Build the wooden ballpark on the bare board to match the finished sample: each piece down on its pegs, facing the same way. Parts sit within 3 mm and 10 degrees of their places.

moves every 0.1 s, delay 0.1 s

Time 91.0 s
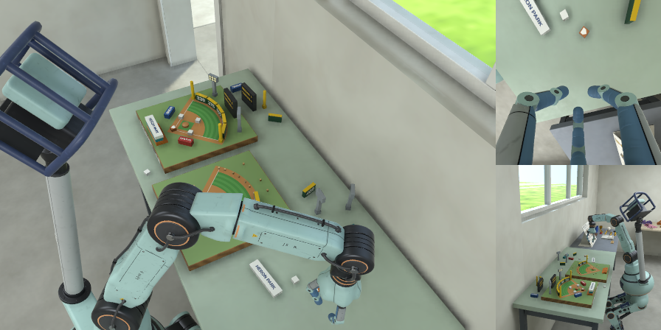C547 R539744376496600501583504444035t500474647i522513647m478513647e456671383

R475522562499531497500
R479531550499526498500
R485538537500519498500
R492541521500511499500
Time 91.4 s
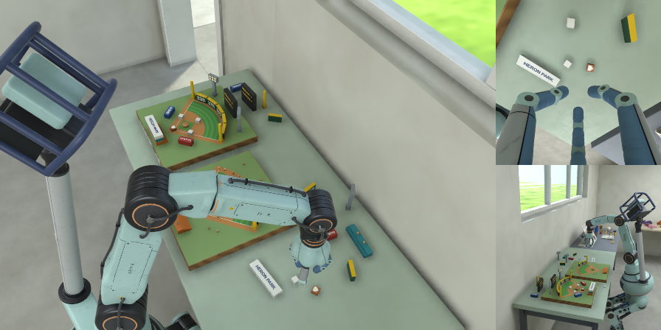C547 R531755396500600499558500419035t500474647i522513647m478512647e448668387

R497539508501505500500
R500534502
R500526500
R499515500
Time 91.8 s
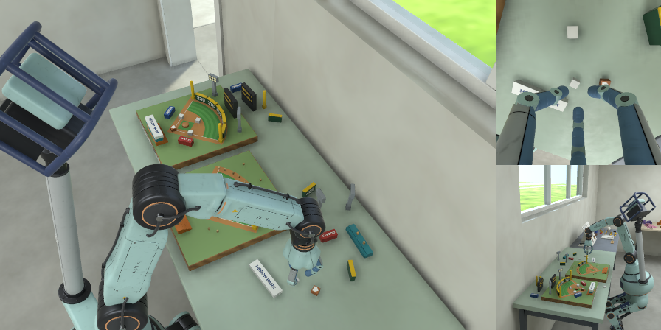C547 R530771400500600500552500415035t500474647i522513647m478512647e453670388

R500508500
hold
R500501500
hold
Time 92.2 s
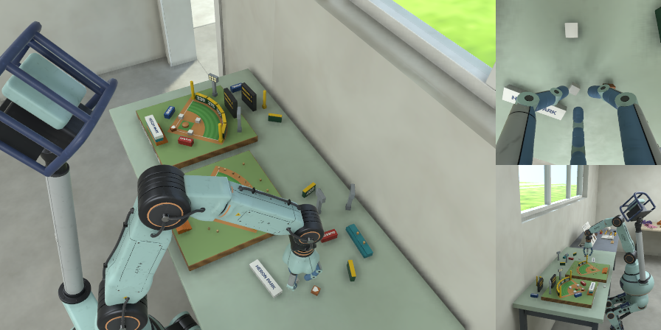C547 R529774400500600500552500415035t500474647i522513647m478512647e454671388

hold
R499502501
R498505502
R498510503499499499500
R498514503t500504500i497498500m503498500
